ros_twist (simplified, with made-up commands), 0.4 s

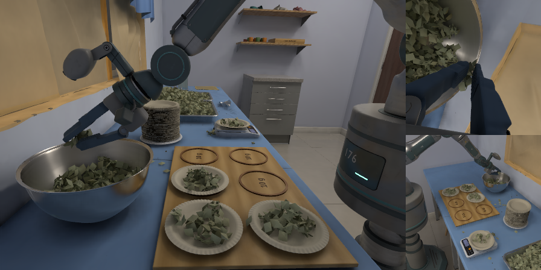R 855 80 174, 80 8 -59, 59 5 81, 11. Base. Camera 617 531 342, -6 -94 -33, -100 5 3

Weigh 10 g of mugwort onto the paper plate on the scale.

twist: {linear: {x: 0.000, y: 0.000, z: 0.000}, angular: {x: 0.00, y: 0.00, z: 0.00}}
gripper: {position: 0.010}
cmd_vel: {linear: {x: 0.000, y: 0.000}, angular: {z: 0.000}}
